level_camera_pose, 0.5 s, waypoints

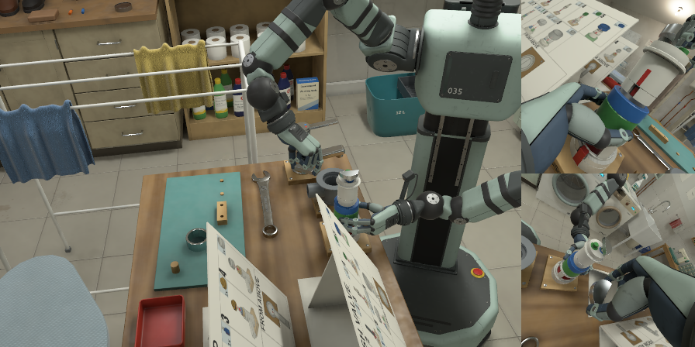R 63 718 919, -1 100 0, 86 1 -52, 27, tips 12 10 105, 12 63 105, 5 38 53, -9 35 47. L 166 858 911, -91 8 40, 40 2 91, 51, tips 17 -8 105, 20 -73 107, 6 -72 105, -9 -37 47. Base. Camera 950, -3 62 78, 100 6 0
R516680480499600500586501448027t500500500i500500500m500500500r500500500 L542715478409508540540502591051t500500500i500500500m500500500r500500500 B500500500

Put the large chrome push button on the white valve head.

R531668480500600500599500483012t500513499i501489498 L541717478409509540541500591037t499461488i498511500m498523494
